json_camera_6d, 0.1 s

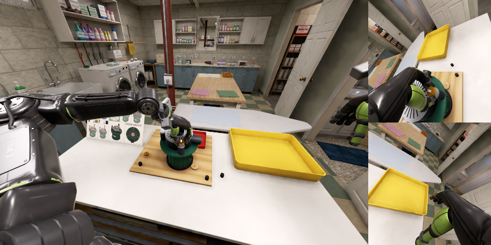R 471 22 360, 0 84 54, 50 -47 73, 96, tips 15 -12 123, 21 106 124, 4 106 125, -13 107 122, -28 104 102. L -13 80 509, -1 83 55, -88 25 -40, 17, tips 13 -31 123, 24 -63 125, 6 -62 124, -10 -41 57, -22 -42 51. Base. Camera 1424, 0 -84 -55
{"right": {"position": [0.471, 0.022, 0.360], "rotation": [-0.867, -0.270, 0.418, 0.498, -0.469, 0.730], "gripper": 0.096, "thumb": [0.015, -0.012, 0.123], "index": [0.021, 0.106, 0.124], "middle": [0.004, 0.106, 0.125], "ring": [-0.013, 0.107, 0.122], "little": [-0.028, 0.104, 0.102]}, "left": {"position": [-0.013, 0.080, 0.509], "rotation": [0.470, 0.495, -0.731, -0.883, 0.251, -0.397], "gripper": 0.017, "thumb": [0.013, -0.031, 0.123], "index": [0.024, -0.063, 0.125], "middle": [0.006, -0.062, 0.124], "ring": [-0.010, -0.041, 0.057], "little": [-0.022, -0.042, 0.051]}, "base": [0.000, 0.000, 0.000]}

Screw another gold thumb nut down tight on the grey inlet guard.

{"right": {"position": [0.471, 0.022, 0.360], "rotation": [-0.867, -0.271, 0.417, 0.498, -0.469, 0.730], "gripper": 0.096, "thumb": [0.015, -0.012, 0.123], "index": [0.021, 0.106, 0.124], "middle": [0.004, 0.106, 0.125], "ring": [-0.013, 0.107, 0.122], "little": [-0.028, 0.104, 0.102]}, "left": {"position": [-0.011, 0.083, 0.508], "rotation": [0.113, 0.538, -0.835, -0.994, 0.058, -0.097], "gripper": 0.002, "thumb": [0.018, -0.050, 0.117], "index": [0.022, -0.053, 0.122], "middle": [0.006, -0.055, 0.121], "ring": [-0.010, -0.043, 0.056], "little": [-0.021, -0.041, 0.052]}, "base": [0.000, 0.000, 0.000]}
